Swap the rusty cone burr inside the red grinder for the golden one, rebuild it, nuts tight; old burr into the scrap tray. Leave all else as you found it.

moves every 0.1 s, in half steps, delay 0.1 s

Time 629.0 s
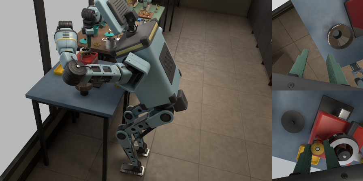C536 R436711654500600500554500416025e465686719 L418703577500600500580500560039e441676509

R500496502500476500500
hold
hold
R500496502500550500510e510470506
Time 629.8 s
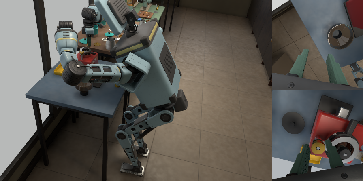C536 R436710654500600500508500400033e467680720 L418703577500600500580500560039e441676509

R500500500500620500500
R500500500500620500500e509476504
R500502500498620499500
R502500500498620499500
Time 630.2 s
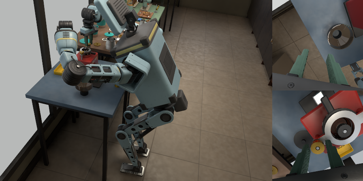C536 R436710654500600500427500432033e469675721 L418703577500600500580500560039e441676509

R502500500500618498500e511474502
R500500500500620500500
R500500500500620500500
R500500500500620500500e512472499
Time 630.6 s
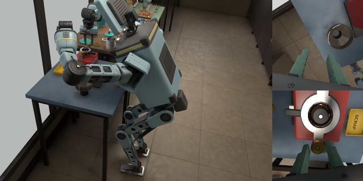C536 R436711654500600500401500515033e471670721 L418703576500600500580500560039e441676509

R500500500500618500500
R500500500500618498500
R500500500498620499500
R500500500500620500500e514470497
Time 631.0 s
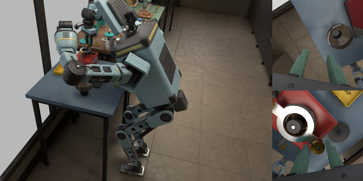C536 R436711654500600500450500587033e474665721 L418703576500600500580500560039e441676509

R500500500500618500500
R502500500500618500500e515466492
R500500500500620498500
R500500500500618498500
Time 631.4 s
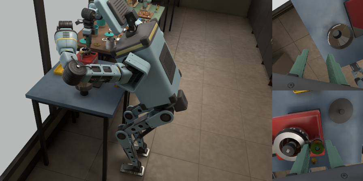C536 R436710654500600500536500593033e477658719 L418703577500600500580500560039e441676509

R500500500500618500500e516468488
R500500500500618500500
R502500500500604498467
R500500500500520500500
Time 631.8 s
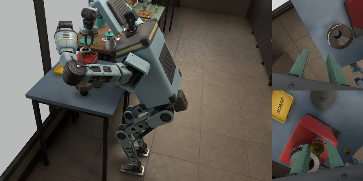C536 R436710654500600500595500531033e480652717 L418703576500600500580500560039e441676509

R498500500500430500500
R502498501500388500500
R500498500500382502500
R500498500500380502500
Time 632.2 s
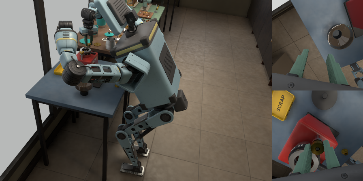C536 R436710654500600500570500572025e477658719 L418703576500600500580500560039e441676509

R500498500500380502500
R500498500500382500500
R500498500500382500500e489526505
R500498500499380502500
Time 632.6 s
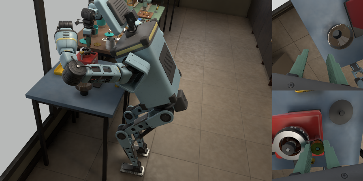C536 R436711654500600500488500599025e473665720 L418703577500600500580500560039e441676509

R500498500500380502500
R500498500500380500500e490522500
R500498500500380500500
R500498500500380502500
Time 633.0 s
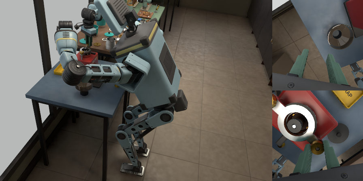C536 R436711654500600500414500552025e471670721 L418703577500600500580500560039e441676509

R500498500500382500500
R500498500500382502500e491520498
R500496500500380502500
R500496500500380502500
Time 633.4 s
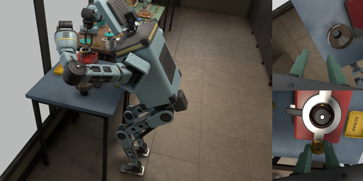C536 R436711654500600500406500466025e469676721 L418703576500600500580500560039e441676509

R500496500500380502500
R500498500500380502500e493516496
R500498500500382502500
R500498502500382502500
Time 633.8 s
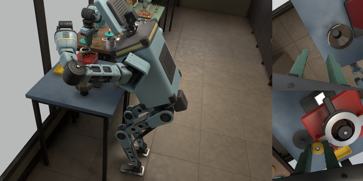C536 R436710654500600500468500405024e467680720 L418703577500600500580500560039e441676509

R500498502500380502500
R500496502500380502500e495510495
R500496502500390502500
R500498502500430502500
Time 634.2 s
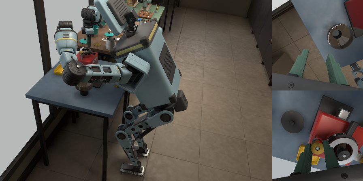C536 R436710654501600500554499416024e466684719 L418703576500600500580500560039e441676509

hold
hold
hold
R500498502500550500510e507476502
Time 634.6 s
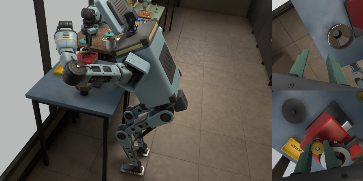C536 R436710654501600500570499428024e466685719 L418703576500600500580500560039e441676509

R500498502500600500509
R500498502500618500500
R500500500500618500500e509474504
R500500498500620498500
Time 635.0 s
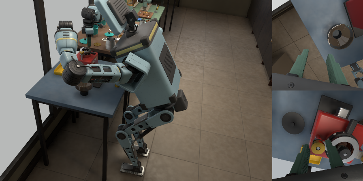C536 R436710654500600500508500400034e468679720 L418703577500600500580500560039e441676509

R500500500500620498500
R500502500500618500500
R500500500500618500500e511474503
R502500500498620499500
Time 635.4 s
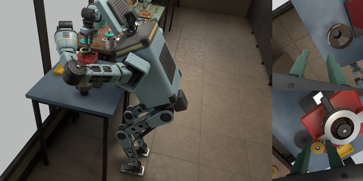C536 R436710654500600500427500432033e469674721 L418703577500600500580500560039e441676509

R500500500498620500500
R500500500500618500500e510474500
R500500500500620498500
R500500500500620498500
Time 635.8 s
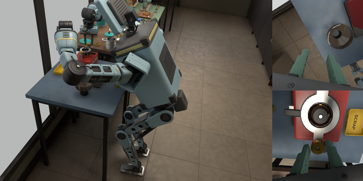C536 R436710654500600500401500515033e472669721 L418703577500600500580500560039e441676509

R500500500500618500500e514470499
R500500500500618500500
R502500500500620500500
R500500500500620500500
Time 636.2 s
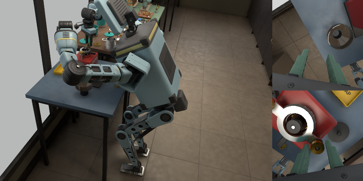C536 R436710654500600500450500587033e474663720 L418703576500600500580500560039e441676509

R500500500500618500500e515468494
R500500500498618499500
R502500500500620498500
R500500500500620500500e516466488
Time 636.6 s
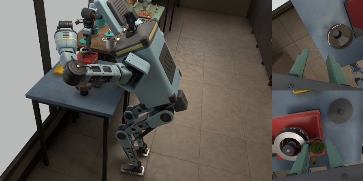C536 R436710654500600500536500593033e477657719 L418703576500600500580500560039e441676509

R500500500500618500500
R502500500500618500500
R500500500500604498467
R498500500500520500500
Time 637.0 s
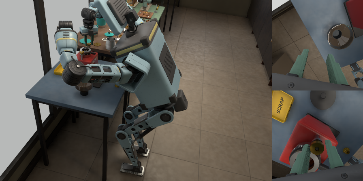C536 R436710654500600500595500531032e481650717 L418703577500600500580500560039e441676509

R502500501502430500500
R500500502500388500500
R500500502500380500500
R500498502500380502500
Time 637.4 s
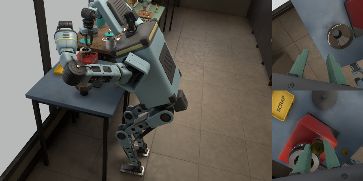C536 R436710654500600500570500572025e477657719 L418703576500600500580500560039e441676509

R500498500500380502500
R500498500500380502500e489524505
R500498500500382502500
R500498500500382502500
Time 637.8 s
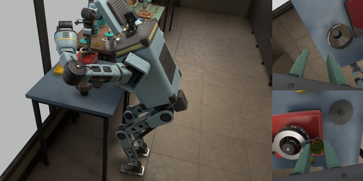C536 R436710654500600500487500599025e474663720 L418703577500600500580500560039e441676509

R500498500500380500500
R500498500500380500500e490522502
R500498500500382502500
R500498500500382502500
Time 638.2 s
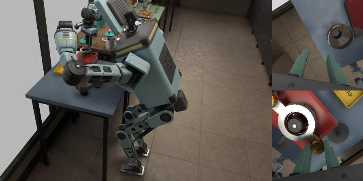C536 R436710654500600500415500552025e472669721 L418703577500600500580500560039e441676509

R500498500500380502500
R500498500500380502500
R500498500500382502500e494518501
R500498500500380502500
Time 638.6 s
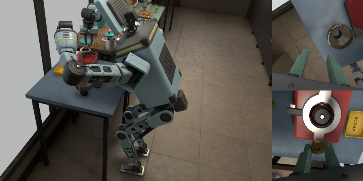C536 R436710654500600500406501466025e469674721 L418703576500600500580500560039e441676509

R500496500500380502500
R500496500499380502500
R500494500499380502500e493518498
R500492500500382502500
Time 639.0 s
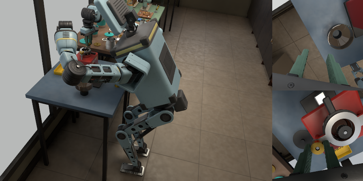C536 R436710654500600500469500405025e467679720 L418703576500600500580500560039e441676509

R500492502500382502500
R500498500500380500500e492516494
R500498500502390500500
R500498500502430500500
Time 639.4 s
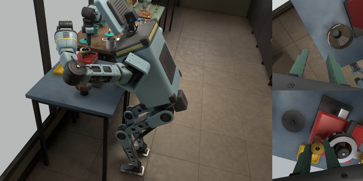C536 R436709654500600500554500416025e466683719 L418703576500600500580500560039e441676509

R500500502500474500500
R500500500
hold
R500496500 L501500504
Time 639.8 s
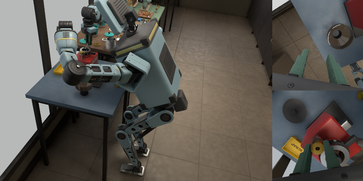C536 R436709654500600500570500429025e466683719 L418703576500600500580500560039e441676509

R500478500e506472499 L505500521500504500500
R501460506500506500500e515446501 L510500543500510500500
R507458527500538500500e541420523 L518500574500520500500
R512466551500574500500e557424542 L524502601500528500500
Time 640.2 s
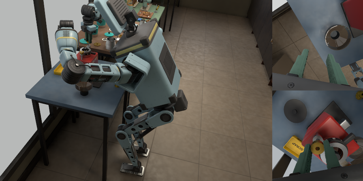C536 R436703655500600500566500425025e470673721 L419703583500600500583500555039e438674516

R516482566500596500500e557454550 L528504615500534500500
R516496568500606500500e551482551 L529504619500538500500
R516502566500608498500e549490548 L528502615500536500500
R515504562500608498500e550492546 L528502606500532500500
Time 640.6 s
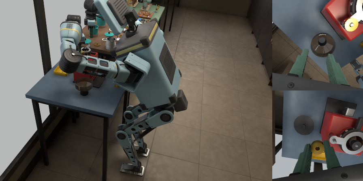C536 R439700669500600500499500400025e482666732 L425704608500600500595500532039e430671538

R515504560500610500500e549492540 L522502583502522500500
R515504560500610500500e550492537 L513502554502512500500
R515502560500610500500e544504537 L506500525
R515502560500608500500e543508535 L501500506500502502500
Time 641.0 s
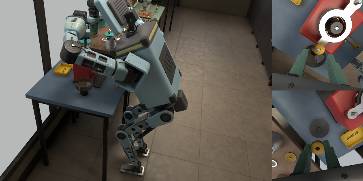C536 R443701682500600500425500433025e492665740 L429704624500600500598500518039e429669550

R516506566500606500500e549506533
R517504570500602500500e553504532 L500500500500500500500
R515502560500582500500
R511502547500558500500
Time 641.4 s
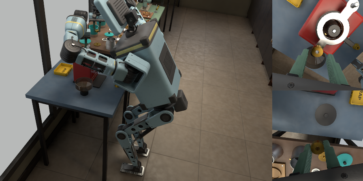C536 R446701697500600500400500504025e503667747 L430704624500600500598500517039e429669550

R506502525500530500500
L500500498
R500500500502500500500
hold
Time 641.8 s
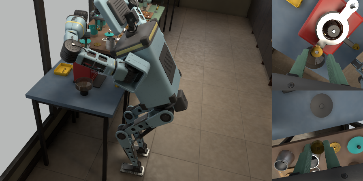C536 R447702701500600500403500523025e505668748 L429704624500600500598500517039e429669550

R500500500500500500500 L500502500
L500514498
L498526499
L498530499
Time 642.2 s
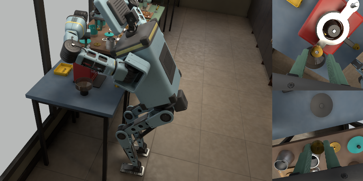C536 R448702701500600500403500523025e505668748 L429706624500600500598500517039e428671550

L500526500
L502518500
L500510500500500500461
hold
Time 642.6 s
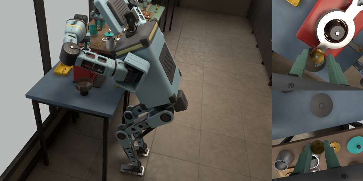C536 R447702701500600500403500523025e505668748 L429711624500600500598500517039e428673549

hold
hold
R500502500 L500500500500492500500
R502522500 L500500500500452500500e505484497
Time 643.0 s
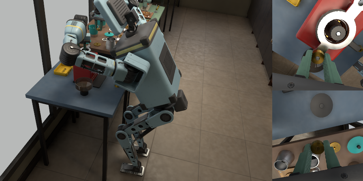C536 R447702701500600500403500523025e505668748 L429711624500600500598500518024e428673549

R506546499 L500500500500406500500
R510578498 L500500500500384500500e509476494
R513604495 L500500500500382502500
R515620494e508544517 L500500500500382502500e511472495
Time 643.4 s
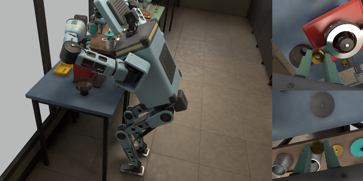C536 R449715701500600500403500523025e506675751 L429711624500600500564500577024e429669548

R515622494498500500500e505544513 L500500500500382502500
R515622494e503544512 L500500500500380502500
R515624494 L500500500500380502500
R515622494 L500502500500382502500e514472499
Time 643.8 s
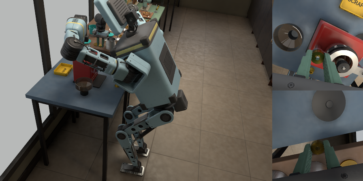C536 R452742700500600500403500523025e506684754 L429711624500600500481500598024e432662547

R515618494 L500502500500382502500
R511600495 L500502500500380502500e518466500
R503578497 L500502500500380500500
R500554500 L500502498500382502500e519468502
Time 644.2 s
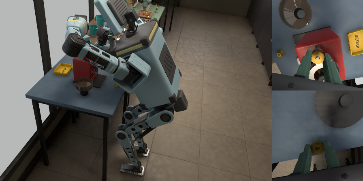C536 R455766699500600500403500523025e504694754 L429711624500600500411500547024e436656547

R498536500 L500502498500382502500
R500516500 L500502498500382502500e524464505
L500502498500380502500
R500500500 L498502499500380502500e527464508
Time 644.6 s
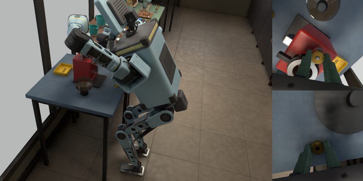C536 R454773699500600500403500523025e504696754 L429711624500600500408501461024e440649548

L498502499498382500500
L498502499498384500500e529464511
L498502499499386502500
L498502499499386502500e516482506
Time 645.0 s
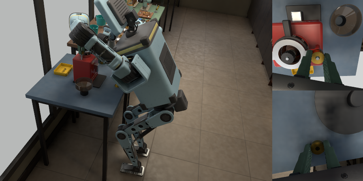C536 R455773699500600500403500523025e504696754 L430711624501600500472501404024e446641550

L498502499499386502500e502496501
L497502497500388502500e500502498
L497502497500388502500e500502498
L497502497499388502500e500500500
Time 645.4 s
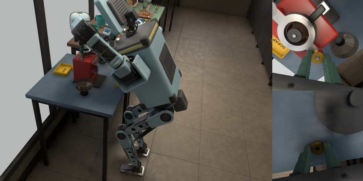C536 R455773699500600500403500523025e504696754 L430711624500600501554500416024e447641550

L498502499499388502500e500500500
L498502499500416502500
L497502497500462502500
hold
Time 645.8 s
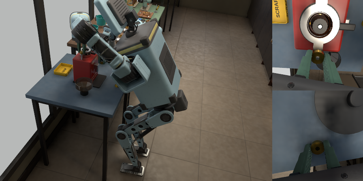C536 R455773699500600500403500523025e504696754 L430711624500600501595500469024e447640551

hold
R500500498500500500513 L500504498498550500510e453556483
R500496498 L500504500498600500509e416608475
R498478499 L496502499500620500500e420620482
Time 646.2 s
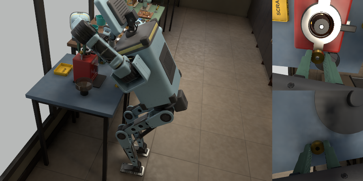C536 R455773699500600500403500523034e504696754 L430711624500600500585499448034e438651548

R499456502 L498498500502620500500
R500432502e511468503 L502498501500618500500
R500416502500508500540e513462501 L502498500500620500500e494514501
R493408504500548498540e510460500 L500500500500620498500e486532503
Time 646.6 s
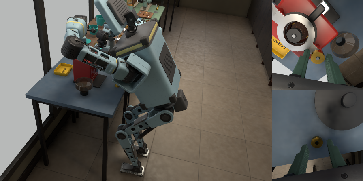C536 R454761699499600500403499524045e506690755 L429711624500600500512500401033e432663547

R487408505500592498540e505462497 L500502500500620498500
R485410506500614500528e502460493 L498502500500620500500
R489416505500616498500e502462493 L500500500500618500500
R491418504500616498500e500464492 L502500500498618500500
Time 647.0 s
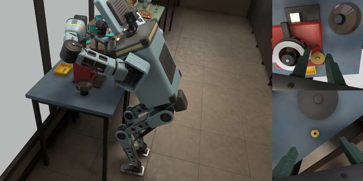C536 R452741700500600500440500580095e507681754 L429711624500600500430500429033e429671548

R490420502500616500500e500462490 L500500500498618500500
R489420505500616500500e501456487 L500500502500620500500
R489416505500618498500e499460486 L500500502500620498500
R489410505500616498500e493472487 L500500500500618498500
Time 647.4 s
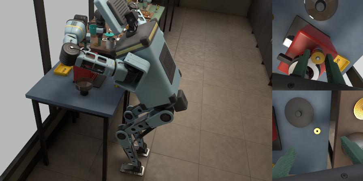C536 R450723701500600500522500597095e507672751 L429711624500600500401500510033e427676550

R489408505500610500500e494466485 L500500500500620500500
R488422503500584500500 L500500500500620500500
R492442502500556500500 L500500500500618500500
R496470501500528500500e492494494 L500502500500618500500e496518507
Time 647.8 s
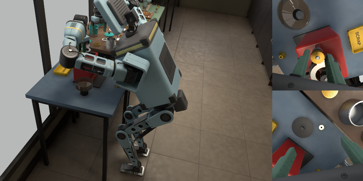C536 R448705701500600500581500559095e507666748 L429711624500600500446500584033e426681551

L500502500500620500500
L500500502500620500500
L500500500500618500500e497516505
R500500500 L500500500500620500500
